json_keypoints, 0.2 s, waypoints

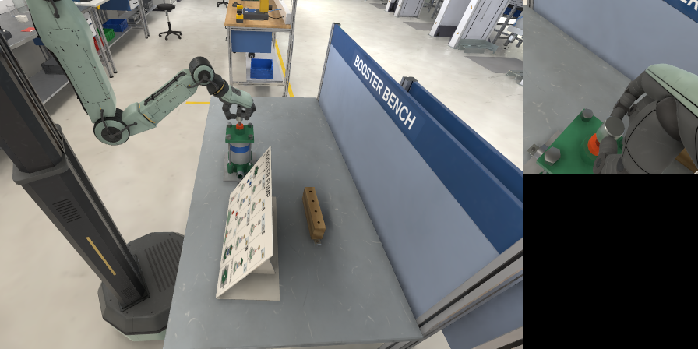R 524 -67 263, 9 15 -98, 94 -34 3, 10, tips 22 35 129, 24 76 131, 8 54 76, -14 51 68. Base. Camera 78 -860 808, 43 59 -68, 83 -55 4
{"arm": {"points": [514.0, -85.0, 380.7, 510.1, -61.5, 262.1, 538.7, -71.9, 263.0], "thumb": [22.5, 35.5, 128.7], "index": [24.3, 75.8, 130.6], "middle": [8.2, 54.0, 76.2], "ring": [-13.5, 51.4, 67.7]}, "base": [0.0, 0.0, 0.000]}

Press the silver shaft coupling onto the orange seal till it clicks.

{"arm": {"points": [513.8, -85.0, 369.4, 515.0, -63.4, 251.0, 533.7, -70.2, 251.6], "thumb": [25.6, 60.8, 115.2], "index": [28.5, 51.3, 115.9], "middle": [8.2, 53.3, 76.7], "ring": [-13.5, 51.5, 67.6]}, "base": [-0.1, 0.0, 0.000]}
